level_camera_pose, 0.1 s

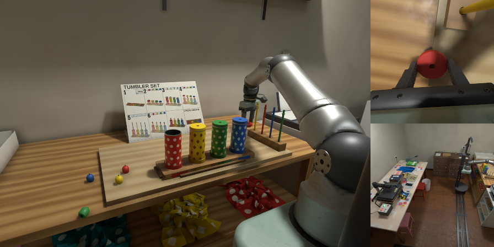R 343 357 1062, 0 100 0, -80 0 -60, 56. Base. Camera 419, 0 33 95, 100 -1 0
R586589516500600500420500440056 B500500500

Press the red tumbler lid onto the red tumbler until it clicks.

R583579513500600500419500441046
